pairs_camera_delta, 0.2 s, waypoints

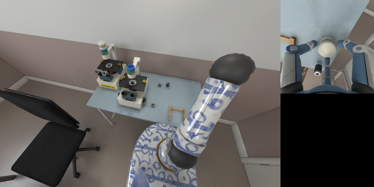R 470 121 730, -1 56 83, 91 35 -23, 59, tips 0 -38 146, 33 19 146, -32 19 146. Base. Camera 717, 0 -56 -83

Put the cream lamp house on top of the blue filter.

position x=+1 y=+1 z=+2 rotation rx=+0.1 ry=+0.0 rz=+0.0 grip=+5 thumb thumb_x=+0 thumb_y=-2 thumb_z=+0 index index_x=+2 index_y=+1 index_z=+0 middle middle_x=-2 middle_y=+1 middle_z=+0 | base forward=+0 left=+0 turn_left=+0.0
